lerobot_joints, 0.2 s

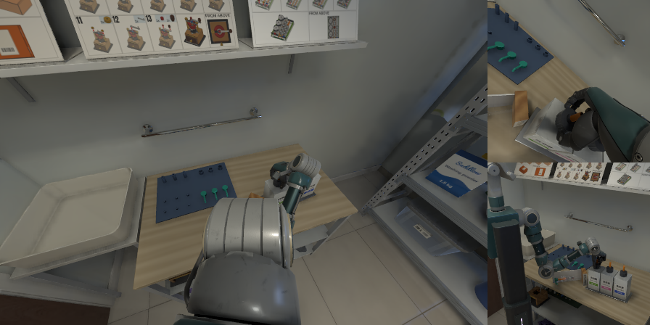R joints -8 8 117 112 33 -98 -43, -50 -568 181, -1 1 -100, 48 -88 -2, 49, tips 15 15 124, 24 78 126, 6 79 126, -10 40 65, -21 39 59. Torso joints 813. Base. Head -84 45. Camera 57 -85 776, 7 -70 -71, -99 -10 0
{"j1.pos": -8.0, "j2.pos": 7.6, "j3.pos": 116.6, "j4.pos": 112.4, "j5.pos": 32.7, "j6.pos": -97.6, "j7.pos": -42.6, "grip.pos": 51, "thumb_x.pos": 15.1, "thumb_y.pos": 14.9, "thumb_z.pos": 124.3, "index_x.pos": 24.1, "index_y.pos": 78.3, "index_z.pos": 125.7, "middle_x.pos": 6.2, "middle_y.pos": 78.6, "middle_z.pos": 125.8, "ring_x.pos": -9.7, "ring_y.pos": 39.8, "ring_z.pos": 65.2, "little_x.pos": -21.4, "little_y.pos": 39.1, "little_z.pos": 59.5, "t1.pos": 812.5, "forward.pos": 0.0, "left.pos": 0.0, "turn_left.pos": 0.0, "pan.pos": -84.0, "tilt.pos": 45.0}

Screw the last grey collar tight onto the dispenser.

{"j1.pos": -17.1, "j2.pos": 11.5, "j3.pos": 115.4, "j4.pos": 102.0, "j5.pos": 49.0, "j6.pos": -105.6, "j7.pos": -61.3, "grip.pos": 51, "thumb_x.pos": 15.4, "thumb_y.pos": 14.6, "thumb_z.pos": 124.3, "index_x.pos": 24.1, "index_y.pos": 78.1, "index_z.pos": 125.7, "middle_x.pos": 6.3, "middle_y.pos": 78.4, "middle_z.pos": 125.8, "ring_x.pos": -9.8, "ring_y.pos": 39.9, "ring_z.pos": 66.0, "little_x.pos": -21.2, "little_y.pos": 39.3, "little_z.pos": 59.3, "t1.pos": 813.2, "forward.pos": 0.1, "left.pos": 0.1, "turn_left.pos": 0.0, "pan.pos": -84.0, "tilt.pos": 45.0}
